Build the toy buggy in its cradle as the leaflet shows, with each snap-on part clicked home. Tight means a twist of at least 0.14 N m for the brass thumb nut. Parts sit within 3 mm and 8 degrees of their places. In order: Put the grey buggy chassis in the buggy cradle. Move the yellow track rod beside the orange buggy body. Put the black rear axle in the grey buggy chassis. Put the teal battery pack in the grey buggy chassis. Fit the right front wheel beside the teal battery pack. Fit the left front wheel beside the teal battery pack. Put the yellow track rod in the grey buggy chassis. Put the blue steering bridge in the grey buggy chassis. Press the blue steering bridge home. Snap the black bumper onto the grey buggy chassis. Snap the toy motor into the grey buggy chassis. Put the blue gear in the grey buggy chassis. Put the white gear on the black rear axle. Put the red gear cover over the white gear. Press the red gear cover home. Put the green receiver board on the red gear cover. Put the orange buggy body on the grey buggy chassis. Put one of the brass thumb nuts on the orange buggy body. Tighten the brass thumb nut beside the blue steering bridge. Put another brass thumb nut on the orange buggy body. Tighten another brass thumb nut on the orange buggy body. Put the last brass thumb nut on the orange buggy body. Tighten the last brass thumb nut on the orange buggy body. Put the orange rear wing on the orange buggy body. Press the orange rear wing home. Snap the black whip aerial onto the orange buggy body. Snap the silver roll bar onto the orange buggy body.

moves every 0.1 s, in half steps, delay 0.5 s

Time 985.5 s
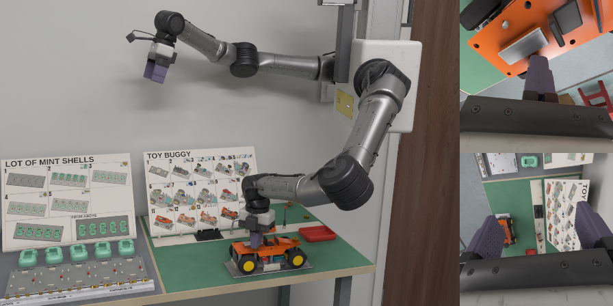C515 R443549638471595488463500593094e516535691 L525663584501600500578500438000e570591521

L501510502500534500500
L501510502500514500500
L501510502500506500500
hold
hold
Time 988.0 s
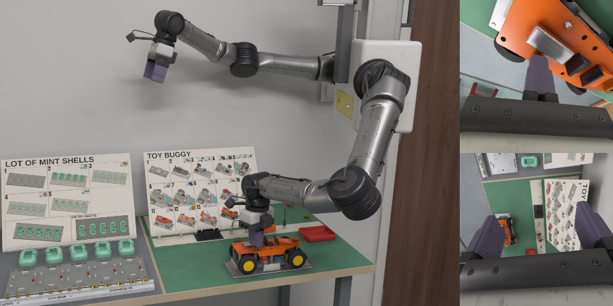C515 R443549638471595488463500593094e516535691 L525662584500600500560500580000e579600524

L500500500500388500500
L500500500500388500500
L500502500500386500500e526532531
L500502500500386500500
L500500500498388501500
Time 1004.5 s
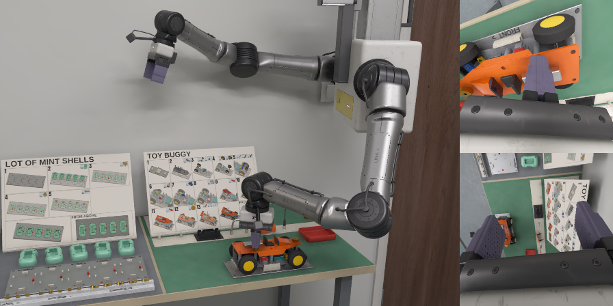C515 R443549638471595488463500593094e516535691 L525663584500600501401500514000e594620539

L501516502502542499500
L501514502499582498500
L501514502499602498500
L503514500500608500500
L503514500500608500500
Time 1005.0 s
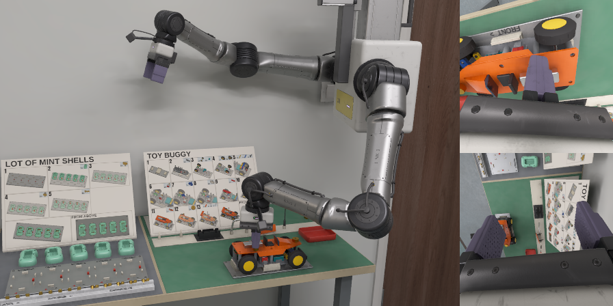C515 R443548638471595488463500593094e516535691 L525663584499600500401499512000e594620539

L503514500500606500500
L503514500500606500500e473466475
L502514499500608500500
L503514498499608498500
L503514498498606501500
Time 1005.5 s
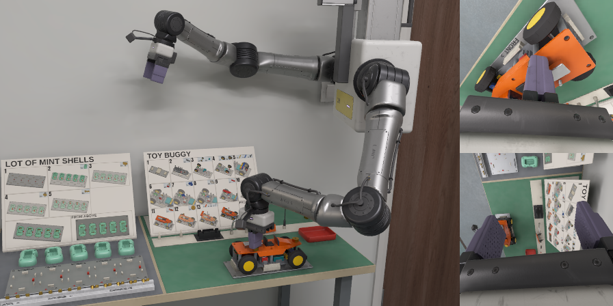C515 R443549638471595488463500593094e516535691 L525664584500600500444500583000e588612531

L502514499500600500500
L503514500500590500500
L503514500500562500500
L503514500500534500500
L502514499500514500500
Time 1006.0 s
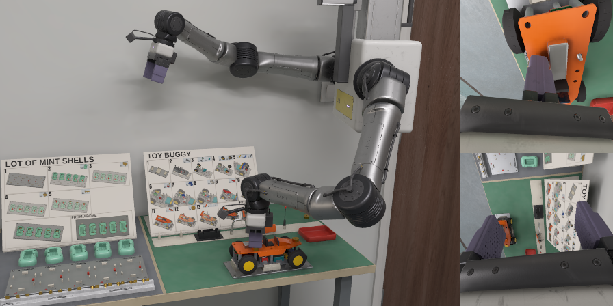C515 R443549638471595488463500593094e516535691 L525664584500600500527500596000e581603525

L503514500500506500500
hold
hold
L502504499
L502496499
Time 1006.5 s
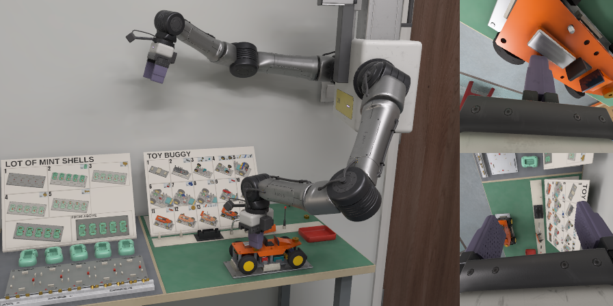C515 R443549638471595488463500593094e516535691 L525664584500600500575500566000e578600524

L502492499
L500492500
L498496501
hold
hold
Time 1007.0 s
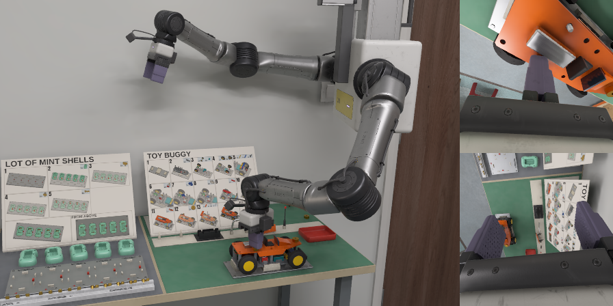C515 R443549638471595488463500593094e516535691 L525663584500600500575500566000e578600524

hold
L500500500500500500525
hold
hold
hold
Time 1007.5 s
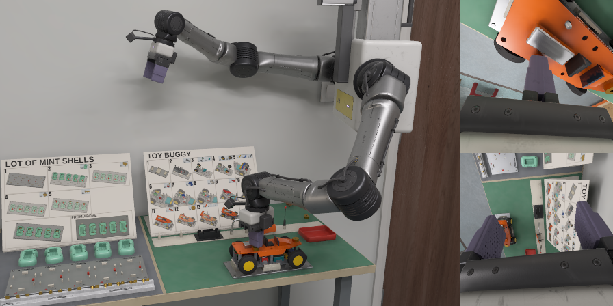C515 R443548638471595488463500593094e516535691 L525662584500600500576500565000e578599523

hold
hold
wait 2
L505502494
L514502485
L515506482
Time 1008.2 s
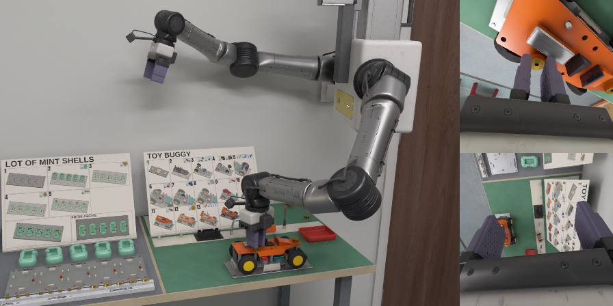C515 R443549638471595488463500593094e516535691 L525662584500600500576500565025e578599523

L508512490
L500514500
L500510503
hold
L502502499
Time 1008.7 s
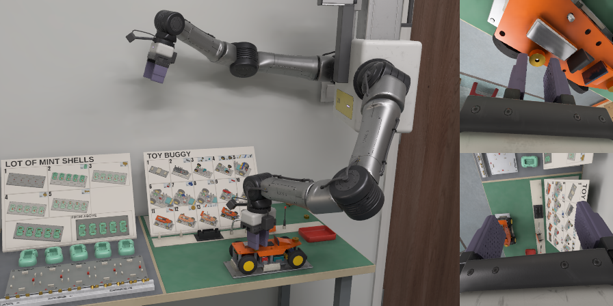C515 R443549638471595488463500593094e516535691 L528663581500600500576500565025e580598521

hold
hold
hold
L500500500500500500484
hold
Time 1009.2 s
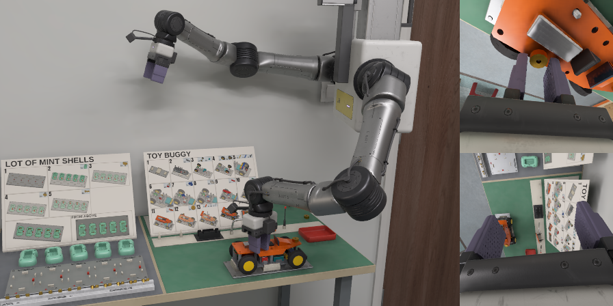C515 R443549638471595488463500593094e516535691 L528665581500600500576500565025e580599522

hold
hold
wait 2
L497500500500514500500
L496500498500536500500
L495500496500554500500
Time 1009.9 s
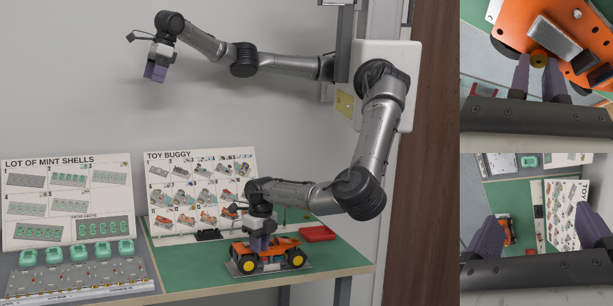C515 R443549638471595488463500593094e516535691 L528665581500600500576500565019e580599522

L493500497500558500500
L493500497500558500500
L493500497500560500500
L494500499498558501500
L494500499498554501500
L496500501500544500500
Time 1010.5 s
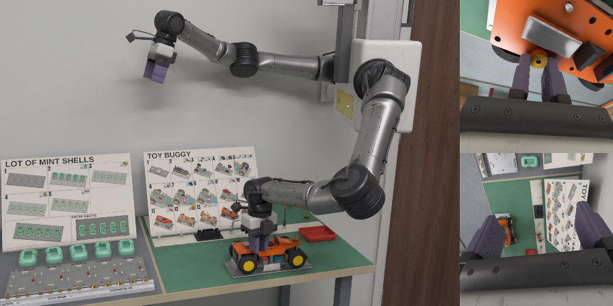C515 R443549638471595488463500593094e516535691 L527665581500600500593500537018e578597521

L497500500500528500500
L500500500500514500500
L500500500
hold
hold
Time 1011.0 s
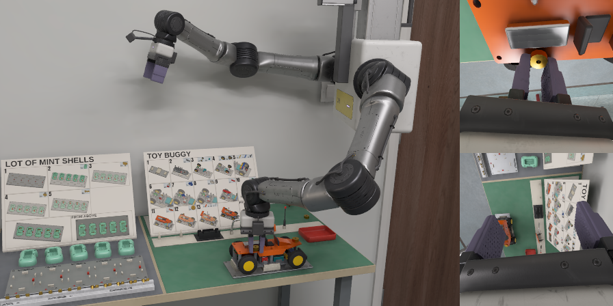C515 R443549638471595488463500593094e516535691 L525665581500600500600500494018e575594521

L500500500500504500510
L500500500500502500507
L500500500500502500500
hold
Le491488497
Le478474493
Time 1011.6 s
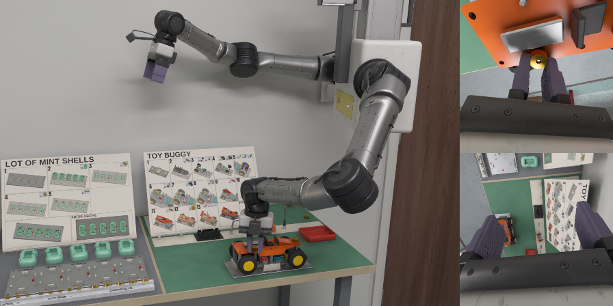C515 R443549638471595488463500593094e516535691 L525665581500600500599500485019e575594521

Le471466493
Le472466495
Le471466496
Le472468498
Le473468499
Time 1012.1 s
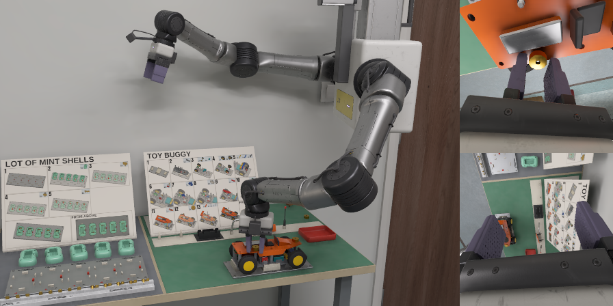C515 R443549638471595488463500593094e516535691 L525665581500600500599500484025e573591520

L500490500
L502478503
L513466522500496500500e492488499
L524458549500492500500
L534464574500492500500
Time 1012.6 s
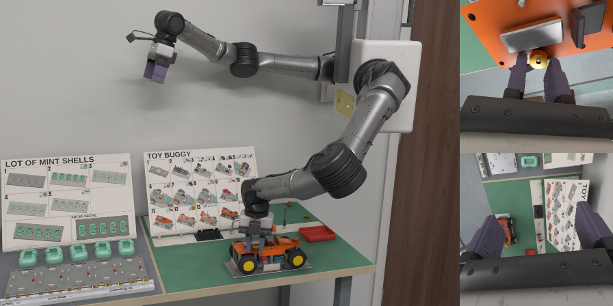C515 R443548638471595488463500593094e516535691 L525665581500600500599500484025e565583519

L543476590500490500500
L547486596502490499500
L547492596502490499500
L546496594500490500500
L547498596499488498500
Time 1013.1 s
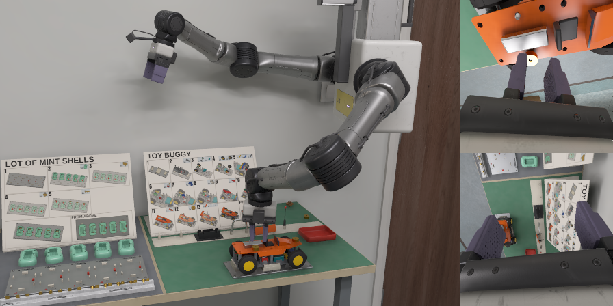C515 R443548638471595488463500593094e516535691 L529656590500600500599500488025e562581521

L547500596500488500500
L546502594500490500500e474548582
L548506593500490500500e477546586
L545506596500490500500e476538592
L547506596500490500500e483538595
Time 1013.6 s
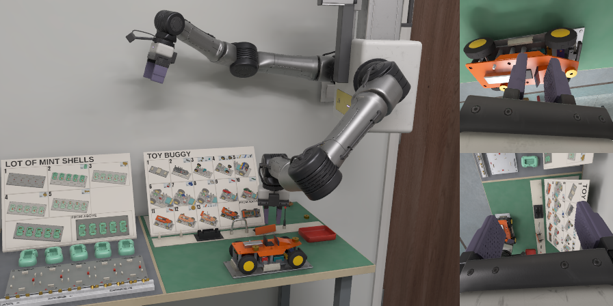C515 R443549638471595488463500593094e516535691 L542654615500600500600500498025e554593536

L547508596500490500500e494540597
L549510595502490499500e504542597
L546512594502490499500
L545514593500490500500
L546514594500490500500
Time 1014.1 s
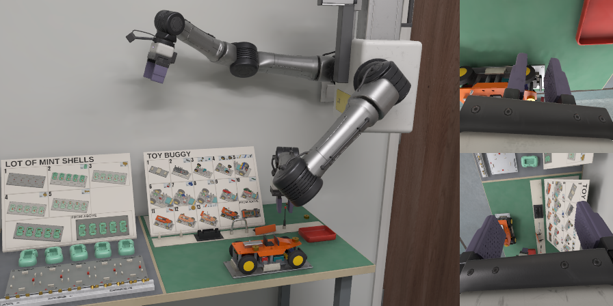C515 R443548638471595488463500593094e516535691 L554655640500600500600500508025e548605559

L546516594500488500500
L545520593500488500500
L547524592501490502500
L546528590501490502500
L536532572502492499500
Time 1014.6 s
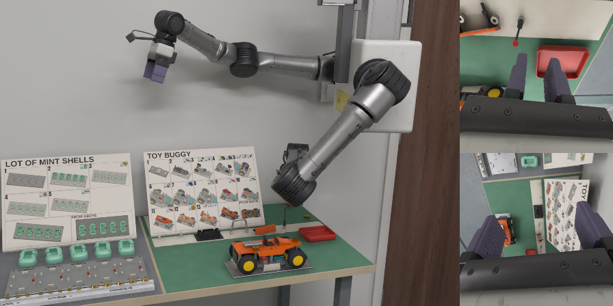C515 R443549638471595488463500593094e516535691 L566659666500600500598500518025e552615585

L524532549502494499500
L513524525500496500500
L505514511
L501504504
L500502500
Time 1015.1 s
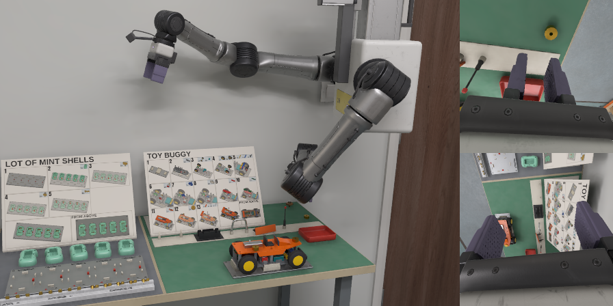C515 R443549638471595488463500593094e516535691 L578666689500600500596500527025e562621609

hold
hold
L500500500
hold
L500502500500500500504
L500516500
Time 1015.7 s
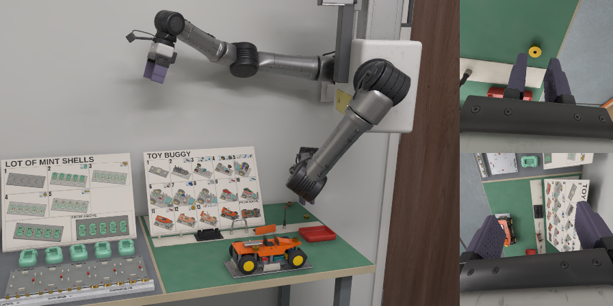C515 R443549638471595488463500593094e516535691 L580669693500600500596500529025e565621613

L500532500
L500544497
L499548498e507504500
L499542498
L497528500
L500516500
L500508500
